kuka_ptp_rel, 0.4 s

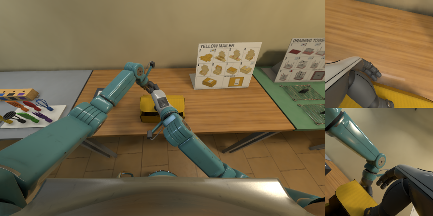R joints 13 6 -50 123 -33 -57 36, 450 34 206, 63 21 -74, 70 24 67, 60, tips 15 9 124, 21 84 125, 4 85 125. L joints 57 5 -39 56 42 -78 83, 592 28 92, -19 -72 -67, -59 -46 66, 62, tips 15 -8 125, 21 -85 125, 4 -85 125. Torso joints 348. Base. Head 0 55. Camera 127 0 593, 58 0 -82, 0 -100 0

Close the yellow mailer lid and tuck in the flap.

R: PTP_REL {A1 0.38, A2 -0.71, A3 0.29, A4 -1.21, A5 0.73, A6 -1.05, A7 -0.31}
R: GRIP(60.3)
L: PTP_REL {A1 0.02, A2 0.00, A3 0.01, A4 -0.07, A5 0.02, A6 0.03, A7 -0.05}
L: GRIP(59.9)
